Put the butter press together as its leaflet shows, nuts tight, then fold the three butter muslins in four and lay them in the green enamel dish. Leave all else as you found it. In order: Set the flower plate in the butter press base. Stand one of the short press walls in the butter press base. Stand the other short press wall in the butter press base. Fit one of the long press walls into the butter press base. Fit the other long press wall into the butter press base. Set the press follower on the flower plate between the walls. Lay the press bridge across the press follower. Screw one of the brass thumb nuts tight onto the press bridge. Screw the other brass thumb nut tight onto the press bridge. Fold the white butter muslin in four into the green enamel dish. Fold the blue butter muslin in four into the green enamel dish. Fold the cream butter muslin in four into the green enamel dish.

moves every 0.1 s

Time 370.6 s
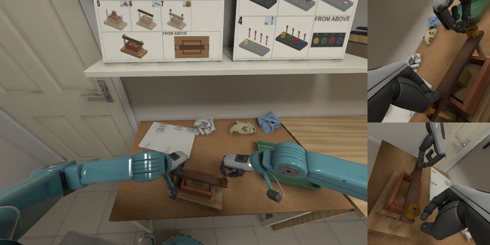C543 R543619304500600501418499558000t513539623i521553622m506545569e623559252 L494621308501600500444501417000t527452621i518453622m506455563e408590287 E511543

Rt505499499i496501500
Rt504500499i496501500
Rt503500499
Rt499488502i497511503
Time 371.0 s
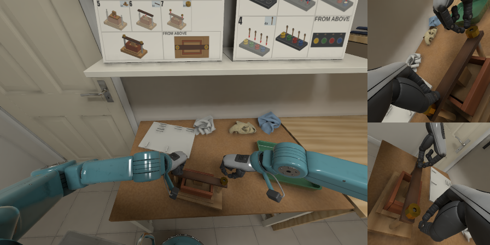C543 R543619304500600501418499558000t517538622i517555623m506545569e623559252 L494621308501600500444501417000t527452621i518453622m506455563e408590287 E511543

Rt498485502i498514502
Rt497486502i499513502
Rt494493500i505506500
Rt488500500i511500500
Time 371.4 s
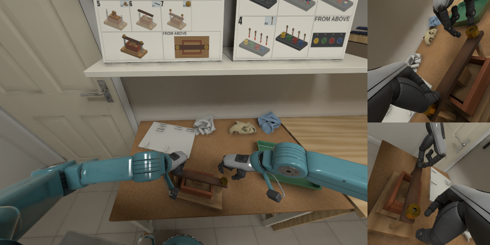C543 R543619304500600501418499558018t512524624i519568625m506545569e623559252 L494621308501600500444501417000t527452621i518453622m506455563e408590287 E511543

Rt485506500i514494500
Rt487508500i512493500
Rt495509500i504492500
Rt503510500i497491499
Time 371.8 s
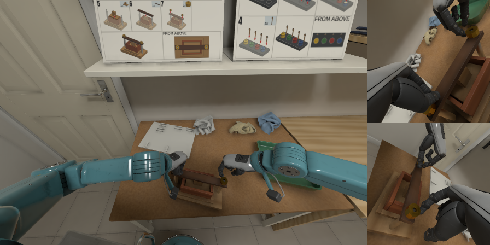C543 R543619304500600501418499558006t499532624i531561625m506545569e623559252 L494621308501600500444501417000t527452621i518453622m506455563e408590287 E511543

Rt508511499i493488497
Rt510506500i495492498
hold
Ri498500500
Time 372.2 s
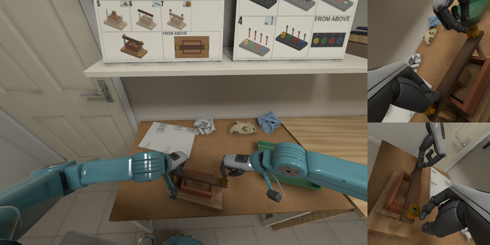C543 R543619304500600501418499558000t509540624i525552623m506545569e623559252 L494621308501600500444501417000t527452621i518453622m506455563e408590287 E511543

Rt503499499i497501499
Rt504499499i496501499
Rt505499498i496502499
Rt505499499i496502500
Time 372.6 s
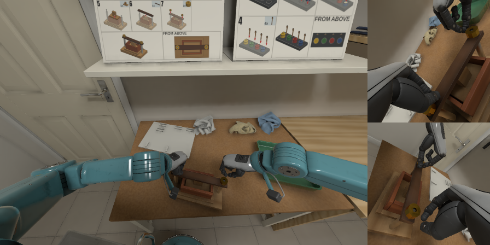C543 R543619304500600501418499558000t514539623i521553622m506545569e623559252 L494621308501600500444501417000t527452621i518453622m506455563e408590287 E511543

Rt504499499i496502500
Rt504499499
Rt500489502i497510503
Rt499486502i498513503
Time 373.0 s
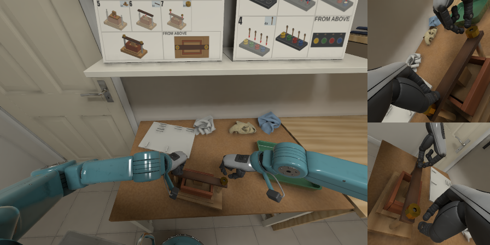C543 R543619304500600501418499558004t517534623i517559624m506545569e623559252 L494621308501600500444501417000t527452621i518453622m506455563e408590287 E511543

Rt498486502i498513502
Rt496492500i502507500
Rt490498500i508501500
Rt485504500i513496500
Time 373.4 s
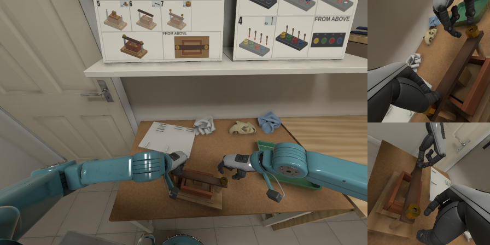C543 R543619304500600501418499558018t509524624i521568625m506545569e623559252 L494621308501600500444501417000t527452621i518453622m506455563e408590287 E511543

Rt486508500i514493500
Rt492508500i508492500
Rt500509500i500491499
Rt507511500i495489498
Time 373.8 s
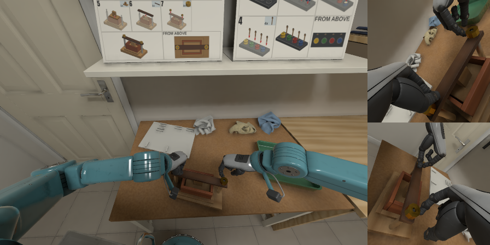C543 R543619304500600501418499558003t500533624i530559625m506545569e623559252 L494621308501600500444501417000t527452621i518453622m506455563e408590287 E511543

Rt508511499i493489497
Rt508505500i496494498
Rt505501500i497498499
Rt504498500i498501500
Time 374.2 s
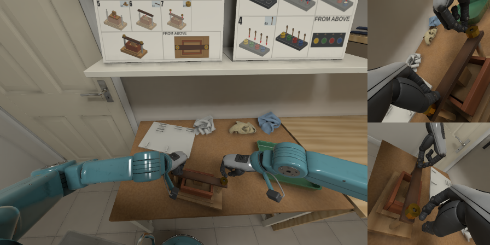C543 R543619304500600501418499558000t509540624i525551622m506545569e623559252 L494621308501600500444501417000t527452621i518453622m506455563e408590287 E511543

Rt504498499i497502500
Rt505498499i497502500
Rt505499499i496502500
Rt505499499i496502500
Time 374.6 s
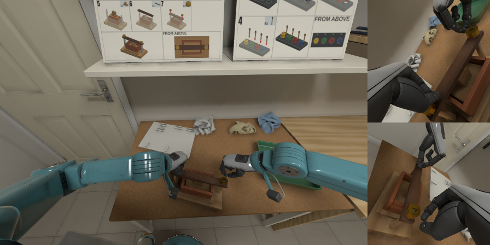C543 R543619304500600501418499558000t515539623i520553622m506545569e623559252 L494621308501600500444501417000t527452621i518453622m506455563e408590287 E511543

Rt504500499i496501500
Ri497501500
Rt499487502i497512503
Rt498484502i498515502
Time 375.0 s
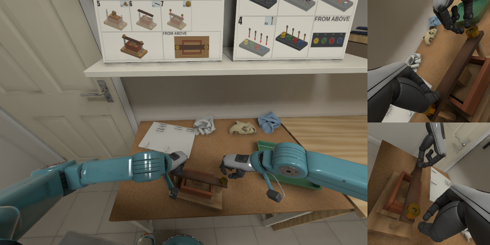C543 R543619304500600501418499558005t517533623i516560624m506545569e623559252 L494621308501600500444501417000t527452621i518453622m506455563e408590287 E511543

Rt497486502i500512502
Rt493494500i506505500
Rt487501500i512498500
Rt484506500i514494500
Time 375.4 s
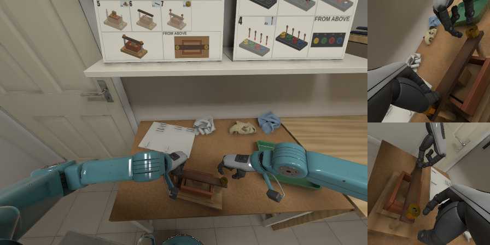C543 R543619304500600501418499558016t506525624i525567625m506545569e623559252 L494621308501600500444501417000t527452621i518453622m506455563e408590287 E511543

Rt488508500i510492500
Rt497509500i503492500
Rt505511499i497490498
Rt509511499i494489497
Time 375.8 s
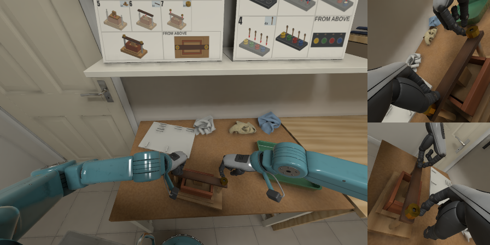C543 R543619304500600501418499558000t502536624i529557624m506545569e623559252 L494621308501600500444501417000t527452621i518453622m506455563e408590287 E511543

Rt509506500
Rt506502500i496497499
Rt504499500
Rt504499499i497501500
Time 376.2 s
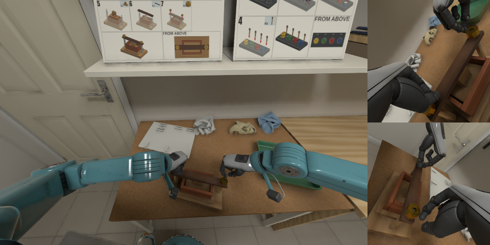C543 R543619304500600501418499558000t510540624i524552623m506545569e623559252 L494621308501600500444501417000t527452621i518453622m506455563e408590287 E511543

Rt504499499i496502500
Rt505499499i496502500
Rt505499499i496502500
Rt504499499i496501500
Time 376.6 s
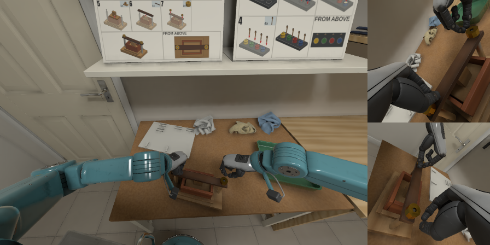C543 R543619304500600501418499558000t516539623i519554623m506545569e623559252 L494621308501600500444501417000t527452621i518453622m506455563e408590287 E511543

Rt503500499
Rt499488502i497511502
Rt498485502i498514502
Rt498486502i499513502
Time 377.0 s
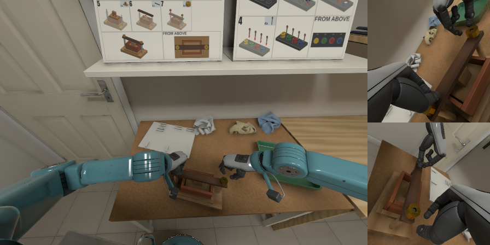C543 R543619304500600501418499558012t516528624i516565624m506545569e623559252 L494621308501600500444501417000t527452621i518453622m506455563e408590287 E511543

Rt495493501i503506501
Rt489499500i509500500
Rt485505500i514495500
Rt486508500i513493500
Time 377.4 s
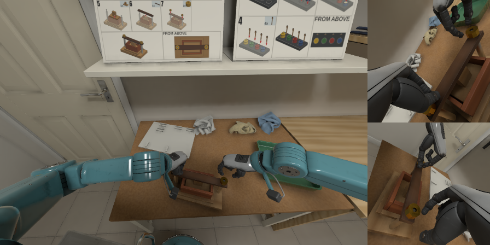C543 R543619304500600501418499558014t503526625i528565625m506545569e623559252 L494621308501600500444501417000t527452621i518453622m506455563e408590287 E511543

Rt493509500i506493500
Rt502510499i499491498
Rt508511499i494489497
Rt510507500i494491498
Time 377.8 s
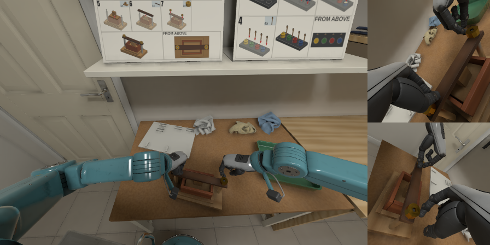C543 R543619304500600501418499558000t504538624i528554623m506545569e623559252 L494621308501600500444501417000t527452621i518453622m506455563e408590287 E511543

R500501500t507503500
Rt505500500i498499500
Rt504499499i498501499
Rt504499499i497502499
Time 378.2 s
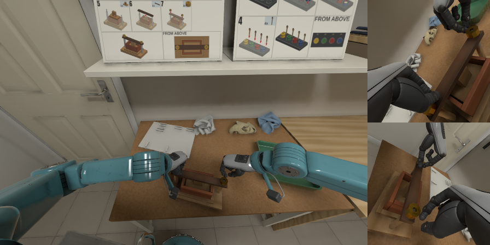C543 R543619304500600501418499558000t511539624i524552622m506545569e623559252 L494621308501600500444501417000t527452621i518453622m506455563e408590287 E511543

Rt504499498i496502499
Rt504499499i495502500
Rt504499499i495501501
Rt504500500
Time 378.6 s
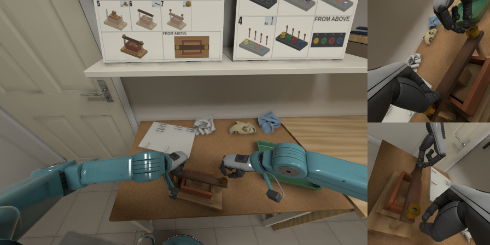C543 R543619304500600501418499558000t516538622i518554623m506545569e623559252 L494621308501600500444501417000t527452621i518453622m506455563e408590287 E511543

Rt500489502i496510503
Rt499487502i498512502
Rt498486501i498513501
Rt497492500i501507500
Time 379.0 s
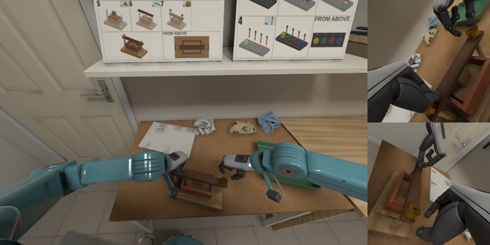C543 R543619304500600501418499558015t515525624i515567625m506545569e623559252 L494621308501600500444501417000t527452621i518453622m506455563e408590287 E511543

Rt492497500i507503500
Rt487503500i513497500
Rt485507500i514493500
Rt490508500i509492500
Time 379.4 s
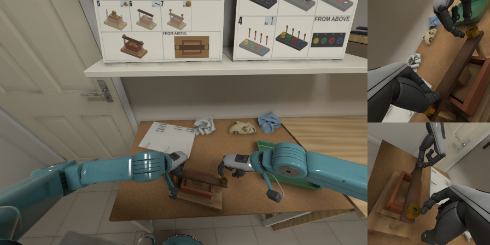C543 R543619304500600501418499558012t500528624i530564625m506545569e623559252 L494621308501600500444501417000t527452621i518453622m506455563e408590287 E511543

Rt499509500i502492499
Rt506511499i496490498
Rt509511499i494489497
Rt508505500i495493498
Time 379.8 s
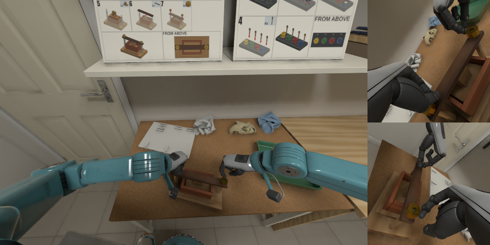C543 R543619304500600501418499558000t506540623i527553623m506545569e623559252 L494621308501600500444501417000t527452621i518453622m506455563e408590287 E511543

hold
Rt504499500i498501500
Rt504499499i497502500
Rt505499499i496502500
